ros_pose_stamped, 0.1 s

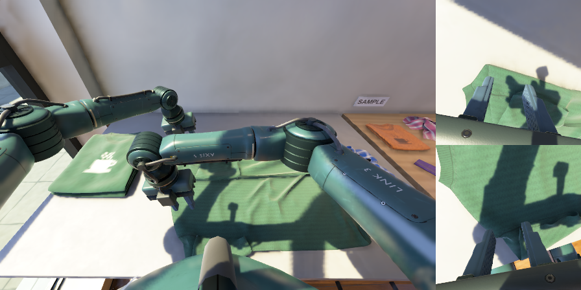R 348 95 909, 0 -20 -98, 0 -98 20, 36. L 627 117 911, 21 -21 -96, 1 -98 22, 40. Base. Head 0 41. Camera 113 1 1336, 75 0 -66, 0 -100 0
right_pose: {position: {x: 0.3485, y: 0.0946, z: 0.9093}, orientation: {x: 0.995, y: 0.000, z: 0.002, w: 0.102}}
right_gripper: {position: 0.0364}
left_pose: {position: {x: 0.6269, y: 0.1174, z: 0.9114}, orientation: {x: 0.989, y: 0.016, z: 0.103, w: 0.107}}
left_gripper: {position: 0.0404}
base: {forward: 0.0000, left: 0.0000, turn_left: 0.000}
head: {pan: -0.001, tilt: 0.722}

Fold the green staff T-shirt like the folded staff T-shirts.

right_pose: {position: {x: 0.3485, y: 0.0939, z: 0.9094}, orientation: {x: 0.995, y: 0.000, z: 0.002, w: 0.101}}
left_pose: {position: {x: 0.6269, y: 0.1167, z: 0.9115}, orientation: {x: 0.989, y: 0.016, z: 0.103, w: 0.107}}
base: {forward: 0.0000, left: 0.0197, turn_left: 0.000}
head: {pan: -0.001, tilt: 0.723}
